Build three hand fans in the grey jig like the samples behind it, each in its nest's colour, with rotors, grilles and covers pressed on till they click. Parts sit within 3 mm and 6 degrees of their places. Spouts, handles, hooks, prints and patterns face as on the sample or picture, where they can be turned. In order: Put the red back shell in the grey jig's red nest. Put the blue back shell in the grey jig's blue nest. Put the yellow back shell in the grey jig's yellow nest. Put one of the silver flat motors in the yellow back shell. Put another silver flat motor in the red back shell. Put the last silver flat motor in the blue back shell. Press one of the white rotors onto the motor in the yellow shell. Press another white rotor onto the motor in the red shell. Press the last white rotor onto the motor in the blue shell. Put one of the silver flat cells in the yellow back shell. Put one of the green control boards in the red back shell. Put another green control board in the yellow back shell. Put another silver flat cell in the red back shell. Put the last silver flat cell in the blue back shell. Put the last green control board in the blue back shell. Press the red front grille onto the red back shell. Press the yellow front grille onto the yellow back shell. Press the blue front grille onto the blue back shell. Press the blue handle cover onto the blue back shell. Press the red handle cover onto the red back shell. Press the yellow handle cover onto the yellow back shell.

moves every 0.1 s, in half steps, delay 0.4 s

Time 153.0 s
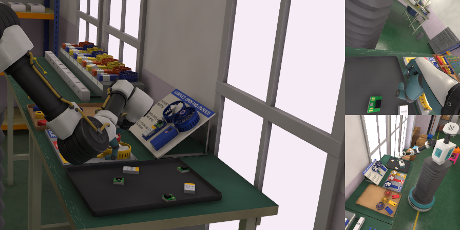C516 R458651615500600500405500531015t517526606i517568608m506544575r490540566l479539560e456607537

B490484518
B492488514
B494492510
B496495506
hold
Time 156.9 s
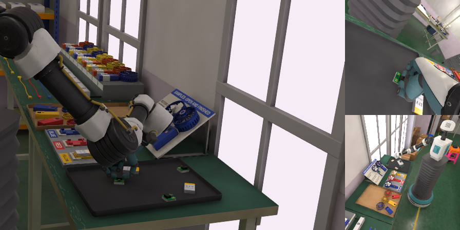C516 R473661605500600500400500495006t518531606i518560609m506544575r490540566l479539560e472606535

R487452525500522500500m500500497r500500497
R475454545500532500500i501494498m500500497l500500498
R465462567500538500500m500500497r500500497l500500498
R460474580500540500500
R458482586500540500500m500500497r500500497l500501498
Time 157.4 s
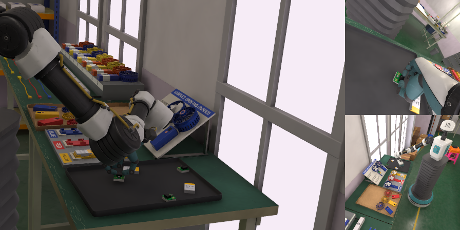C516 R473657606500600500400500498006t518532606i518561608m506544571r490540563l479539557e474604534

R455486589500540500500
R455488591501540498500m500500497r500501498l500501498
R454490595502540499500
R454490593502538499500
R454490593502540501500m500501498r499501499l500501499
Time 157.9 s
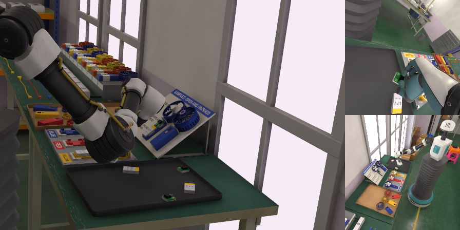C516 R465649623500600500405500530005t518532606i518561608m506544567r490540559l479540554e468608543

R454492593500540500500
R455494591501540498500
R456496588501538498500r500501499
R459500582502540499500
R464510573502540499500
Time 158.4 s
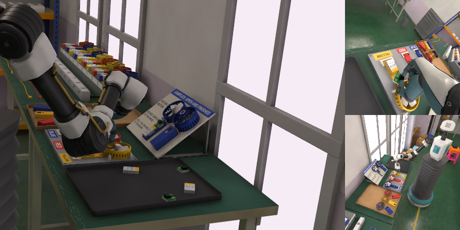C516 R453647647499600500421500562005t518532606i518561608m506544564r490541557l478541552e450613560

R469520562501538498500
R478526542501530498500
R488526522501522498500
R497518505502512499500
R498504499502504499500
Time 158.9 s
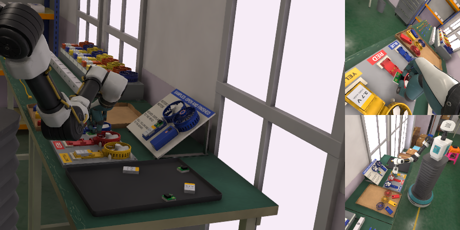C516 R443648670499600500448500585006t518532606i518561608m506545563r490542556l478542551e433610576

hold
hold
hold
hold
hold
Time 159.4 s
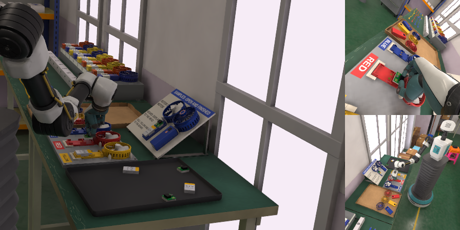C516 R440653676500600500463500593006t518532606i518561608m506545563r490542556l478542551e427609579

hold
hold
R499496496
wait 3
R498506499
R499514498498498499500
R499518498
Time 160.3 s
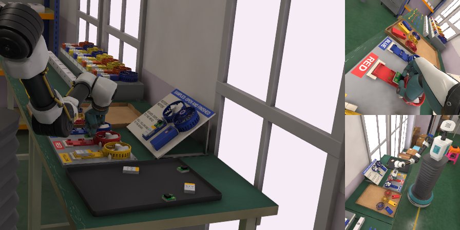C516 R440653676500600500463500593006t518532606i518561608m506545563r490542556l478542551e427609578

R499514498
R499508498
hold
hold
R499498498t500502499i501497499
R499494498t500500501i500499500
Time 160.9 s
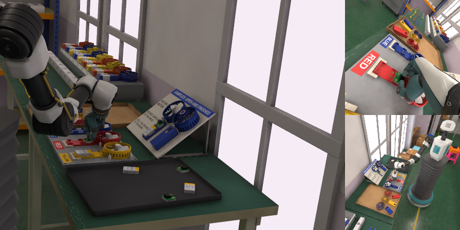C516 R440657676500600499462501592006t518532606i518561608m506545563r490542556l478542551e427608579

Rt500498500i500502500
Rt500495501i499505500
R497496497t500494500i499507499m500499503r500499502l500499501
Rt499497500m500499507r500497503l501498505
Rm500499509r500499506l500499503
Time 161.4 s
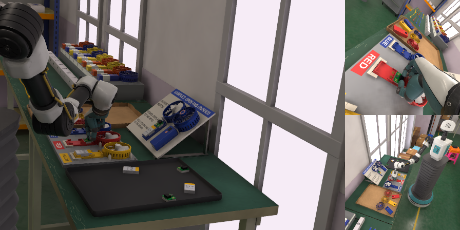C516 R440657676500600499462500592006t518532607i518561608m506545563r490542556l478542551e427608579

Rr500499504l501498506
Rm500500505r500500503
R496496501r500500502
Rm500500502r500500502l500500502
Rr500500502
